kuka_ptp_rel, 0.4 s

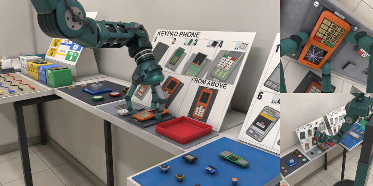R joints 6 18 68 -39 -95 -77, 451 -110 25, 0 0 -100, 33 94 0, 73, tips 0 -44 153, 39 23 153, -39 22 153. Torso joints 812. Base. Camera -263 -535 310, 81 52 -26, 53 -85 -2

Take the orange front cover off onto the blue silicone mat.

PTP_REL {A1 0.07, A2 0.00, A3 0.01, A4 0.02, A5 0.04, A6 -0.06}
GRIP(53.8)
SET_thumb({thumb_x 0.0, thumb_y 2.2, thumb_z -1.0})
SET_index({index_x -1.8, index_y -0.8, index_z -2.0})
SET_middle({middle_x 2.4, middle_y -1.1, middle_z -2.2})
